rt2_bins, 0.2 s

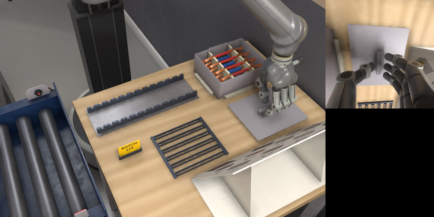R 734 312 894, 9 0 -100, 100 -2 9, 21, tips 0 -23 176, 30 21 179, 0 21 178, -30 21 178. Base. Camera 1222 -352 1714, -58 30 -75, 47 88 -1

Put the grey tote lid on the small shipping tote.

0 128 128 120 128 128 128 219 128 128 128 128 128 128 128 128 128 128 128 128 128 128 128
